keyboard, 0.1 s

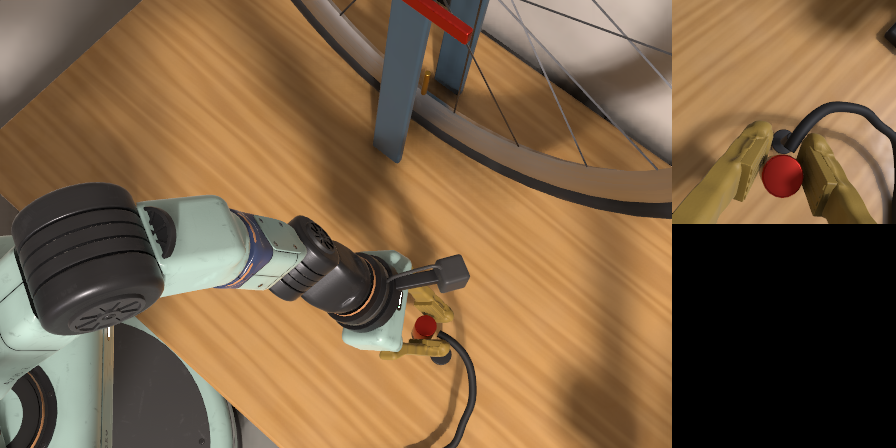R 98 785 160, 58 81 -9, -17 1 -99, 17. Camera 1320, 0 94 33, 100 0 0

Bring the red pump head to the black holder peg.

> x17
